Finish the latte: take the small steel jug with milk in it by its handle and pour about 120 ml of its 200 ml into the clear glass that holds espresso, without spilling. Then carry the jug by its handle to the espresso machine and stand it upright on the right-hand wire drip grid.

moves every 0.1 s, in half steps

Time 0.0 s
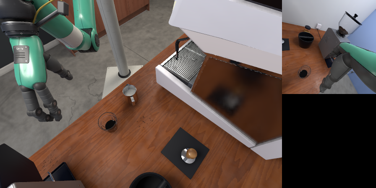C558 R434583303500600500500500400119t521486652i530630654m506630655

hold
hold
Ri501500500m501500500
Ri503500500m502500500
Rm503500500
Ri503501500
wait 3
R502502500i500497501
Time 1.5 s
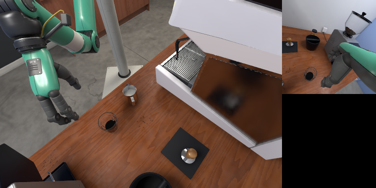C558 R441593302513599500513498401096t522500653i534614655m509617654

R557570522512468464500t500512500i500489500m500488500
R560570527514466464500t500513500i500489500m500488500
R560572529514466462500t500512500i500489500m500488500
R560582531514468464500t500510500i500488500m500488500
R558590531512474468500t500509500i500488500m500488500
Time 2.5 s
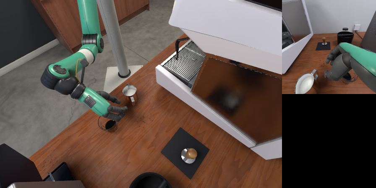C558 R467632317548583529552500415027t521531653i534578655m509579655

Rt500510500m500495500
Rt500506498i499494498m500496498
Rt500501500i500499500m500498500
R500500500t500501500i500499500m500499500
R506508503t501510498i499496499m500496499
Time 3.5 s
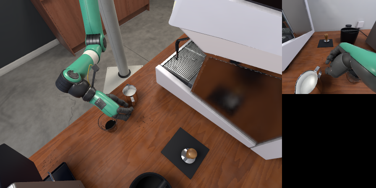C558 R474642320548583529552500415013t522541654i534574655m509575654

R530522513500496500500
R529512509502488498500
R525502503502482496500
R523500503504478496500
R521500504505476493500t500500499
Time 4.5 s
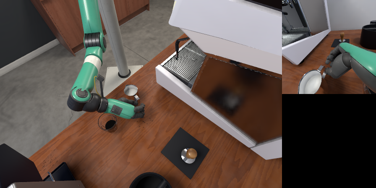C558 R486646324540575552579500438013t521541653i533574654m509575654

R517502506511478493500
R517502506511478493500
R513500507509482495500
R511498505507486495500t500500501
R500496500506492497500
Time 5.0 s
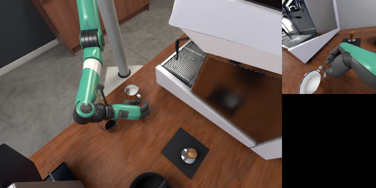C558 R490646327534567566589500454013t521541653i533574654m509575654

R491492493
R481484490504500498500
R477480491507500495500
R479482494509500495500
R486486500510500497500
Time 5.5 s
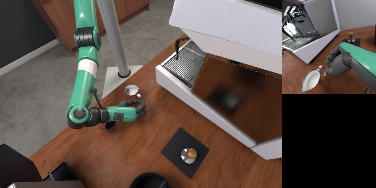C558 R485642325535562570589500455013t521541654i533574654m509575654

R492494501
R496498500
hold
hold
R507502505502502498500
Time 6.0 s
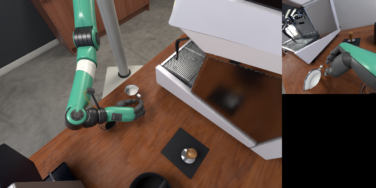C558 R484641325536560571589500455013t521541654i533574654m509575654

R513506511504504498500
R516510516
R516512518502502498500
R514510518
R514510516
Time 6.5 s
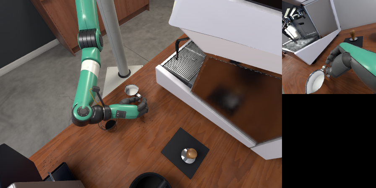C558 R488643330538558572588500453013t521541654i533574654m509575654

R514510514
R512510513
R507504507
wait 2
Rt500504499i500498500m500498500
Rt500506499i500496500m500496500
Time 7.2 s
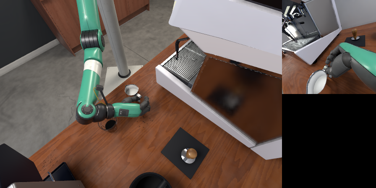C558 R491645332538558572588500453012t521542654i533574654m509574654

Rt500506500i500496500m500496500
Rt500499500i500495500m500495500
Rt500498500i500495500m500496500
Ri500495500m500495500
R500498500t500501500i500497500m500498500
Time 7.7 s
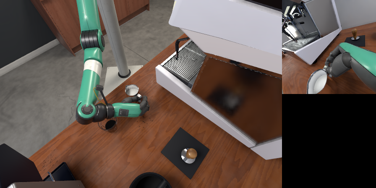C558 R491645332538558572588500453002t521544653i534567655m509568654

R500492500t501509498i499497499m500498499
R500482500t502520494i498493497m499493496
R500472500t503524491i498491495m499491495
R500466500t503521492i498491496
R500468500t504523491i498491496m499489494
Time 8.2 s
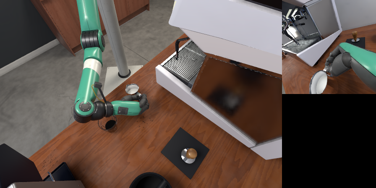C558 R491640332539558571588499453000t520549652i533564653m508567654

R500474500t505526489i498490496m499487493
R500484498t505529488i498488495m499486493
hold
R500498500502500502500i497489495
Rt505528487
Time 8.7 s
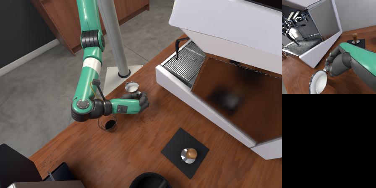C558 R491636332538558572588500453000t520550652i534563653m509566653

hold
hold
hold
hold
hold
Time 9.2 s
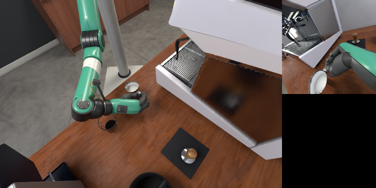C558 R491636332538558572588500453000t520550652i533563653m509566653

R498486498
R497474494502500502500
R496462484504504504500
R495458470507510505500
R490458451507520509500
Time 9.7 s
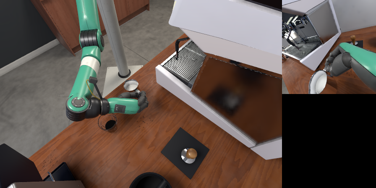C558 R490629328540557572586503450000t520550652i533563653m509566653

R486462433509528509500
R485468425509532509500
R483472421507532507500
R483478419504534504500
R481482420502534502500
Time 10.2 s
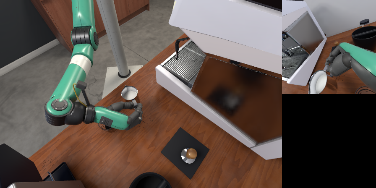C558 R487621307556555562568512428000t520550652i533563653m509566653

R481484420498534502500t506528488m498485492
R479484420496534500500
R475488422494534499500
R471488425488532499500
R464490432482528500500
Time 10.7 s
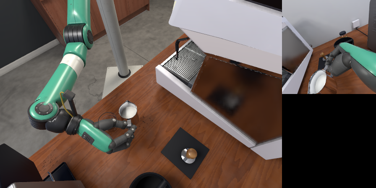C558 R481617285572557540544507410000t519550652i533563653m505566653

R457494439476526501500
R452496453472524499500
R446500468470520501500
R435502477470518501500
R428502484472516501500
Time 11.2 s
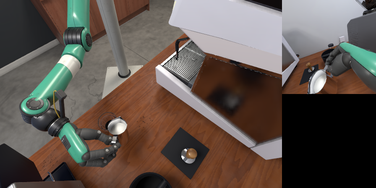C558 R467617272577563509525483405000t519550652i533563653m505566653

R422506487478516503500
R422508487486514502500
R430508490492510501500
R441504493494508501500
R464500502492504503500
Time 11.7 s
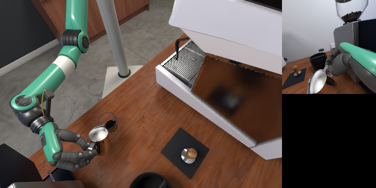C558 R448619268576564491514470406000t519550652i533563653m505566653

R483496510492502503500
hold
hold
R500496500500500500500
hold
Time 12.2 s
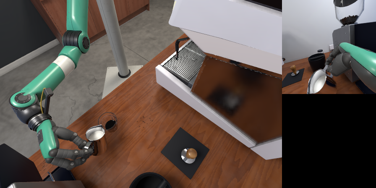C558 R445619269575565487514466407000t519550652i533563653m505566653

hold
hold
hold
hold
hold
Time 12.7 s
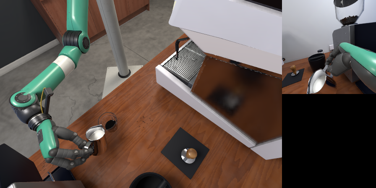C558 R445619269575565487514466407000t519550652i533563653m505566653

hold
hold
hold
hold
hold
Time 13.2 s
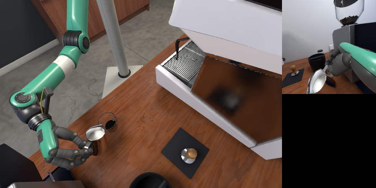C558 R445619269575565487514466407000t519550652i533563653m505566653

hold
hold
hold
hold
R500498502500500498500i497488494
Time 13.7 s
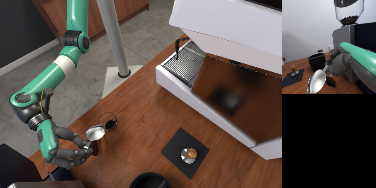C558 R445619269575565487514466407000t519550652i533563653m505566653

R501494510494498501500
R504490518488496503500
R505486526482494504500
R505486530479494507500
R505486530477494507500
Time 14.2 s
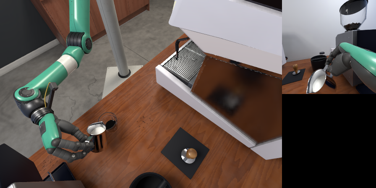C558 R446616274573566481518454413000t520550652i532563653m505565653

R507488525476494505500
R505490522476494505500
R504494518478494505500
R504494514482496504500
R503494512484496504500
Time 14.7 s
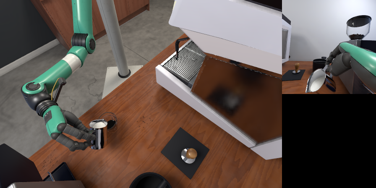C558 R448614279571564470525438426000t520550652i532563653m505565653

R501494510486498504500
R501496508486498504500t505528487i498488495
R501496508486498504500
R501494506486498504500
R501496506488498503500
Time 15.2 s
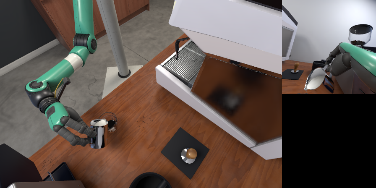C558 R448613281569562463528430435000t520550652i533562653m505564652

R501496506488500503500
R501498508488500503500
R503496508488498503500
R503496506490498503500
R501496506490498503500
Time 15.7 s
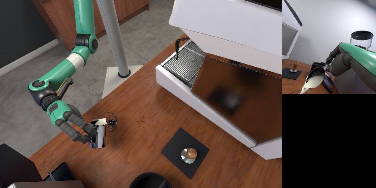C558 R448613282567560456532423444000t520551652i533562653m505564652

R501496506490498503500
R501498506490500503500
R501498508490500503500
R501498508490500501500
R501498506490498501500t504527488i496488494m502487493
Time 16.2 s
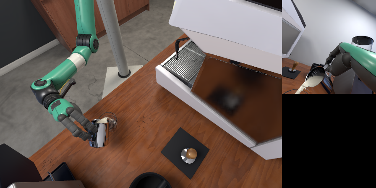C558 R449612284565558451534420451000t521551652i533562653m505564652

R501498506492498503500
R501498506492500503500
R503498506492500503500t503527488i498489495m499490495
hold
R500498502498500500500
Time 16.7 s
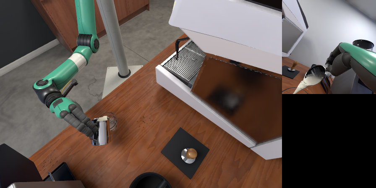C558 R449612285564555447536417458000t521551652i531563653m509564653

hold
hold
hold
hold
hold
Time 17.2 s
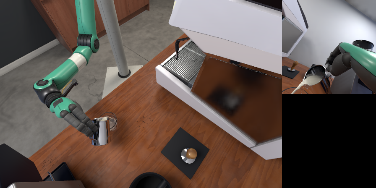C558 R449612285564555447536417458000t521551652i531563653m509564653

hold
hold
Rt501527488i499489495
hold
hold
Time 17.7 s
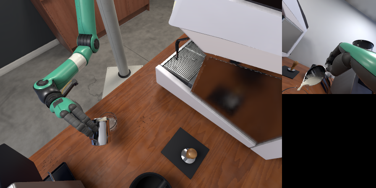C558 R449612285564555447536417458000t521551652i532562653m509565653

hold
hold
hold
hold
hold
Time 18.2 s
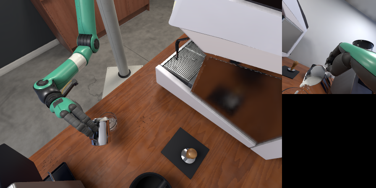C558 R449612285564555447536417458000t521551652i532562653m509565653

hold
hold
hold
hold
hold
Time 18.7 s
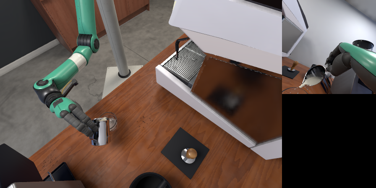C558 R449612285564555447536417458000t521551652i532562653m509565653

hold
hold
Rm498489494
hold
hold
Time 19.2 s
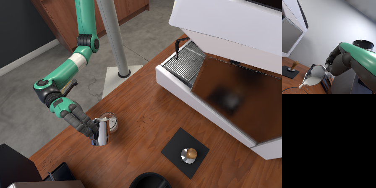C558 R449612285564555447536417458000t521551652i532562653m508564653

Rm499488493
hold
hold
hold
hold
